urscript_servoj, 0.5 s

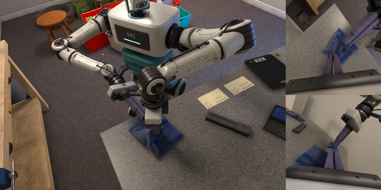R joints 87 12 -97 107 10 -25 -130, 428 252 120, 31 92 -22, 86 -18 47, 5. L joints -37 130 42 95 121 -85 -29, 456 330 119, 0 -1 -100, -86 -51 0, 6. Torso joints 358. Camera 743 556 741, -48 -44 -75, -57 81 -11
servoj([1.5136, 0.2047, -1.6954, 1.8656, 0.1826, -0.4334, -2.2741]) # right
rq_move(246) # right
servoj([-0.6410, 2.2751, 0.7331, 1.6651, 2.1191, -1.4818, -0.5026]) # left
rq_move(243) # left
set_torso([0.358])

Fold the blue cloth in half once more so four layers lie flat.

servoj([1.4968, 0.2630, -1.6677, 1.7394, 0.3589, -0.2483, -2.1294]) # right
rq_move(254) # right
servoj([-0.7275, 2.3872, 0.7654, 1.5150, 2.1555, -1.4707, -0.5298]) # left
rq_move(255) # left
